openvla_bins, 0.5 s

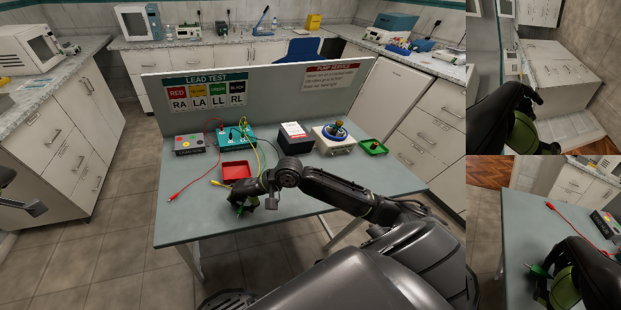R 26 179 589, -8 80 59, -92 -29 26, 2, tips 18 34 106, 18 57 108, 6 44 64, -10 41 57, -21 40 52. L -549 101 399, -69 59 41, 18 70 -69, 47, tips 15 -4 123, 15 -89 124, 6 -43 74, -10 -40 66, -22 -39 59. Base. Camera 558, 0 -70 -71

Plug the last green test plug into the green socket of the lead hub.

121 51 85 166 110 112 1 128 124 129 128 132 130 128 129 129 127 129 128 128 129 128 128 128 127 128 128 128 125 128 128 128 128 128 128 128 128 128 128 128 128 128 128 128 128 128 128
